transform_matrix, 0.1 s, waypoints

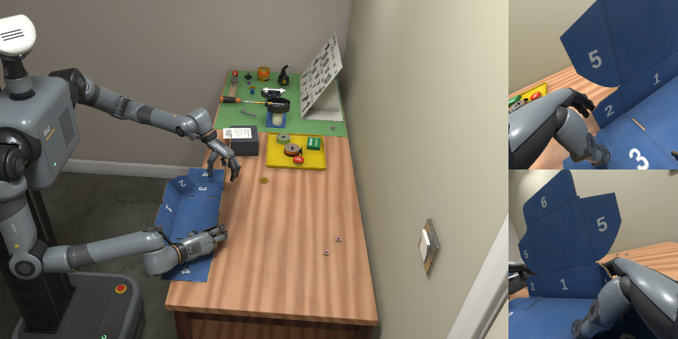R 574 -76 824, 14 86 -48, 96 0 29, 82, tips 23 -3 121, 28 97 125, 6 95 125, -13 40 67. L 586 208 841, -5 -31 -95, -99 16 0, 69, tips 17 -4 124, 27 -89 125, 6 -90 124, -13 -40 67. Base. Camera 749 -1128 1893, -3 80 -61, 100 5 3
right matrix: -0.247 0.958 0.143 0.574 0.502 0.000 0.865 -0.076 0.829 0.285 -0.481 0.824; gripper: 0.082; thumb: 0.023 -0.003 0.121; index: 0.028 0.097 0.125; middle: 0.006 0.095 0.125; ring: -0.013 0.040 0.067
left matrix: -0.148 -0.988 -0.048 0.586 -0.939 0.156 -0.306 0.208 0.309 -0.001 -0.951 0.841; gripper: 0.069; thumb: 0.017 -0.004 0.124; index: 0.027 -0.089 0.125; middle: 0.006 -0.090 0.124; ring: -0.013 -0.040 0.067
base: 0.000 0.000 0.000

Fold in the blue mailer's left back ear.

right matrix: -0.268 0.953 0.142 0.573 0.517 0.018 0.856 -0.076 0.813 0.302 -0.498 0.810; gripper: 0.090; thumb: 0.001 -0.011 0.118; index: 0.028 0.095 0.125; ring: -0.013 0.041 0.067
left matrix: -0.148 -0.988 -0.038 0.578 -0.942 0.152 -0.300 0.193 0.303 -0.008 -0.953 0.840; gripper: 0.068; thumb: 0.018 -0.004 0.124; middle: 0.006 -0.089 0.125
base: 0.000 0.000 -0.001
